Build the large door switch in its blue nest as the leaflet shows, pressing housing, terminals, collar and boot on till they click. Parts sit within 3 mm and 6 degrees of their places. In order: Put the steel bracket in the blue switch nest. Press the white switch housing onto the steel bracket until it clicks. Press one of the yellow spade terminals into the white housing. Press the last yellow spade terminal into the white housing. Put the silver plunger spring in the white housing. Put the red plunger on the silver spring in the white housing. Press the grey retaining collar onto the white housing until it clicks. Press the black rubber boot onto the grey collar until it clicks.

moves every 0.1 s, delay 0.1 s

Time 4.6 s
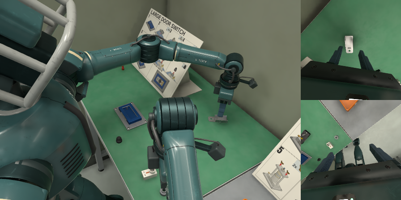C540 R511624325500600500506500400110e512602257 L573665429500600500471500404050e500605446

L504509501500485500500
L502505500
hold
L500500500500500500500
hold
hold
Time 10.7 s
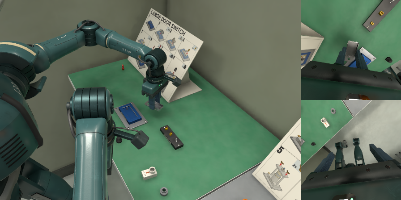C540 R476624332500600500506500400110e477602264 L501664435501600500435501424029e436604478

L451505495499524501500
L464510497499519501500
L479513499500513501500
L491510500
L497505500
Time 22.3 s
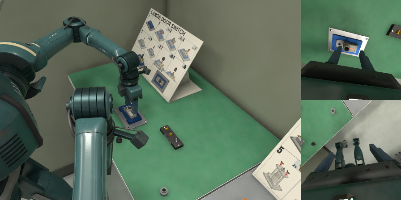C540 R476624332500600500506500400110e477602264 L486663431500600500549500413054e433604480

L538498476
L539500477
L538501477
L537504478
L534508480
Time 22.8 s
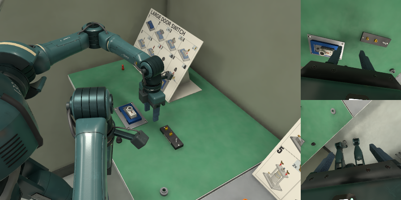C540 R476624332500600500506500400110e477602264 L507662417500600500549500413054e453605466

L523511486e517502482
L511512493500501500500e509502490
L504508498
hold
hold
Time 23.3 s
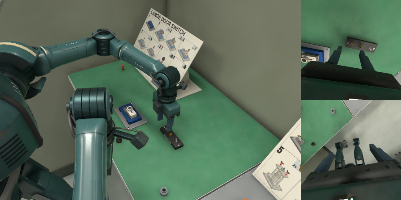C540 R476624332500600500506500400110e477602264 L516667412499600500549500413054e459606460

hold
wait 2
L500501500500500500462
L500502500
L500503500
L501504500
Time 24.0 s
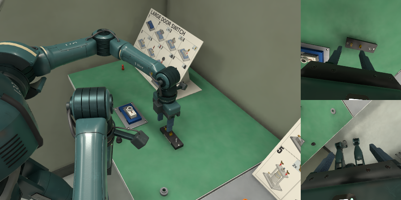C540 R476624332500600500506500400110e477602264 L516667412499600500548500413054e458606460

L502509501
L503514502
L502516502
L500514500
L500508499
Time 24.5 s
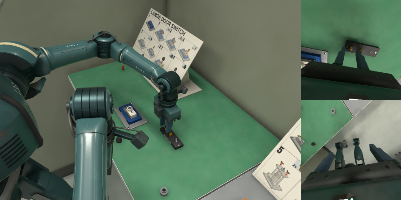C540 R476624332500600500506500400110e477602264 L517673413499600500548500413028e459609459

hold
hold
L500500500500500500484
hold
hold
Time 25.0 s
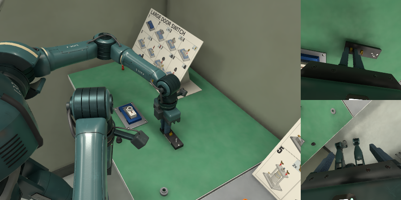C540 R476624332500600500506500400110e477602264 L517675413499600500548500413006e459610459

hold
hold
hold
L500493500
L499484501
L496476503
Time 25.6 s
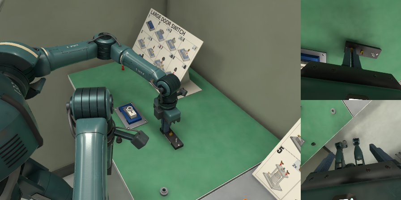C540 R476624332500600500506500400110e477602264 L517674413499600500548500413005e459609459

L490472506
L476477513
L464484520
L458492523
L456497523
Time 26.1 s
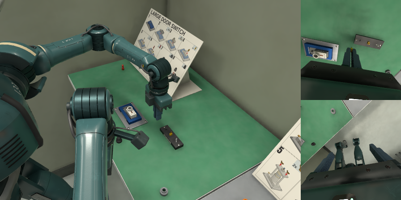C540 R476624332500600500506500400110e477602264 L504661420500600500548500413005e446604472

L458501522
L461504520
L472509514
L485511508
L494508503
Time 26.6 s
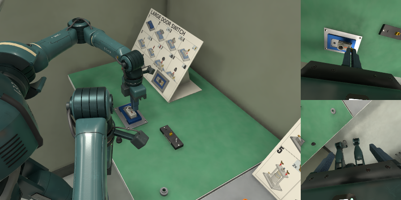C540 R476624332500600500506500400110e477602264 L485663430500600500548500413005e430605481

L499504500
L500502500
L500502500
hold
hold
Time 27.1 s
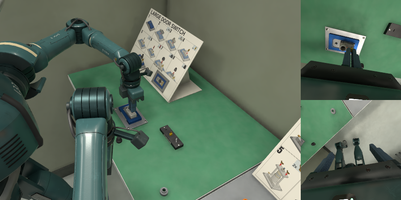C540 R476624332500600500506500400110e477602264 L485665430499600500548500413005e430605481

hold
L500501499
L500502498e501497500
L500504498500499500500
L501505499
L501506500
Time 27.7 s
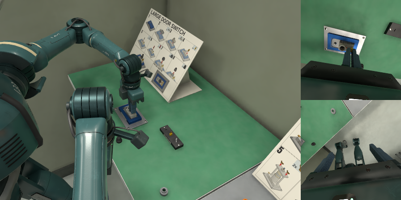C540 R476624332500600500506500400110e477602264 L485667429499600500549500413005e430605481

L500505500
L499505500
L500505500
L500505500
L500505500
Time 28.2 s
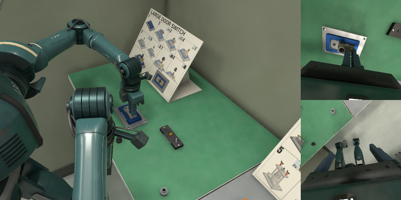C540 R476624332500600500506500400110e477602264 L485669430499600500549500413005e430606481

L500505500
hold
hold
L500503500500500500515
L500501500500500500506
L500500501
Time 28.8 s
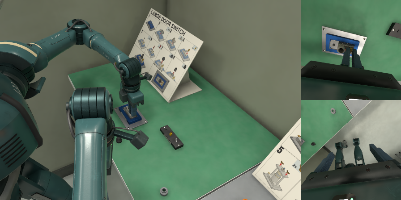C540 R476624331500600500506500400110e477602264 L485669429500600500549500413014e431606481

L500497501
L500487501
L504477499
L518480490
L533487480
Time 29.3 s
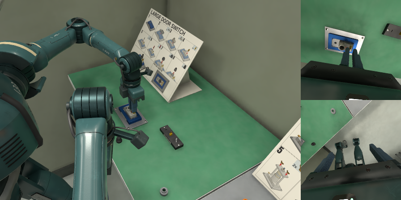C540 R476624332500600500506500400110e477602264 L488662428500600500549500413011e433604480

L539494474
L540497472500501500500e541496473
L540500471
L542503471
L540509472
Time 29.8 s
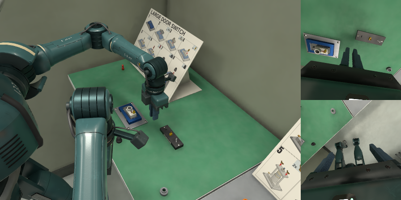C540 R476624332500600500506500400110e477602264 L510661413499600500549500413011e455603464

L535513475
L522516484
L510516493
L503511499
hold
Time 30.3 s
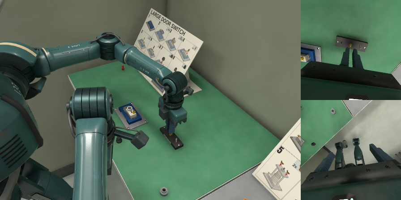C540 R476624332500600500506500400110e477602264 L521668405499600500549500413011e464607453

hold
L500500500
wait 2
L500506502
L500513504
L499515504
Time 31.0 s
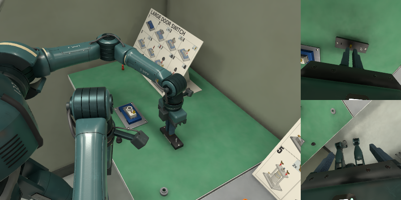C540 R476624332500600500506500400110e477602264 L521671406500600500549500413011e463608454

L499512502
L500507500
hold
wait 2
L500500500500500500489
hold
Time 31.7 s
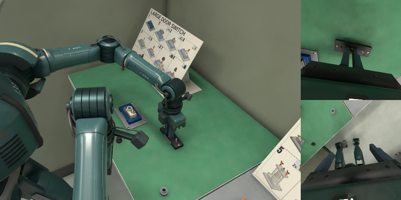C540 R476624332500600500506500400110e477602264 L521674406500600500549500413011e463610454

hold
hold
hold
hold
L499492501
L498484502
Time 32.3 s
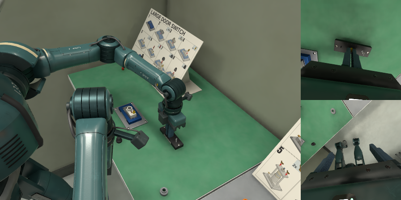C540 R476624331500600500506500400110e477602264 L521673406500600500548500412005e463609454

L495475504
L490471507
L478474513
L466480520
L460487522
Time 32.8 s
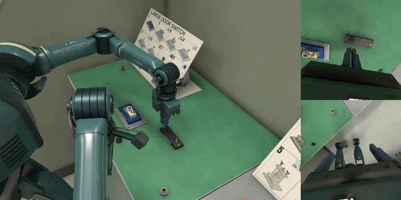C540 R476624332500600500506500400110e477602264 L511660412500600500549500413005e456604463

L458494523
L458498523
L458500522
L459504522e462497523
L462508522
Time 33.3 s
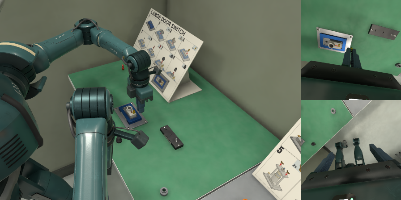C540 R476624332500600500506500400110e477602264 L488659425500600500549500413005e436603479

L476512514
L491515505
L499512500
L500506500
hold
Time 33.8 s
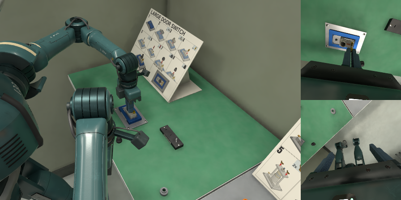C540 R476624332500600500506500400110e477602264 L482664428500600500548500413005e429604482

L500501500
hold
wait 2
L500501500
L501503500
L501504501
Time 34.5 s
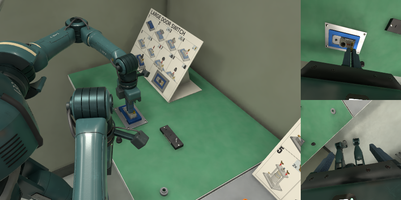C540 R476624332500600500506500400110e477602264 L482665428500600500549500413005e429604482

L501504501
L500505500
L500505499
L500505500
L500505500
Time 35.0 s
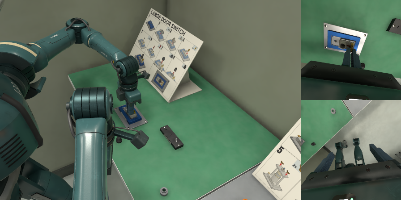C540 R476624332500600500506500400110e477602264 L482667429500600500549500413005e429605481

L500505500
L500505500
L500505500
hold
hold
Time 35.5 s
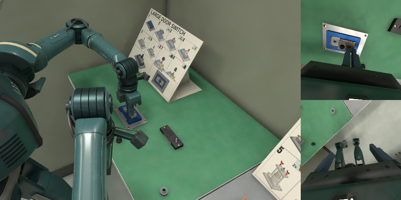C540 R476624331500600500506500400110e477602264 L482669429500600500549500413005e429605481

L500503500499500500514
L500501500499500500506
L501498500
L500495501
L501484500500501500500
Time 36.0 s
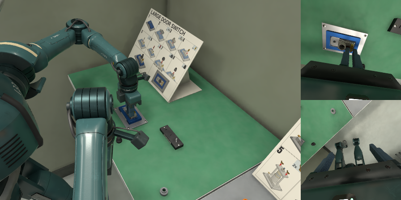C540 R476624332500600500506500400110e477602264 L482668429500600499549499413011e429605482

L504474498500503500500
L516475490500509500500
L529481480500516500500
L537489475501519501500
L540495474501519500500
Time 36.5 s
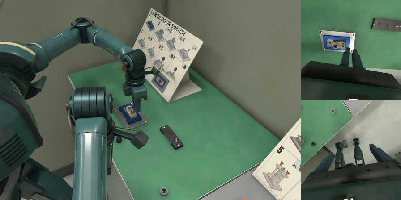C540 R476624332500600500506500400110e477602264 L494657421499600500529500404011e441603475

L539499473500519500500e538497473
L539501473499519499500e535497470
L540503473500518499500
L539505474500518499500
L538510475500519499500
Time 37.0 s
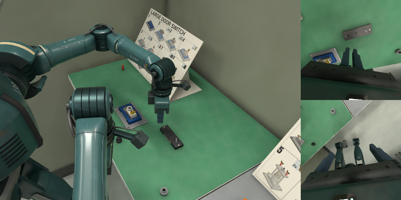C540 R476624332500600500506500400110e477602264 L515658406499600500493500400011e461602458

L534514479500517499500
L523517487500513499500
L511518494500509499500
L504512499
hold
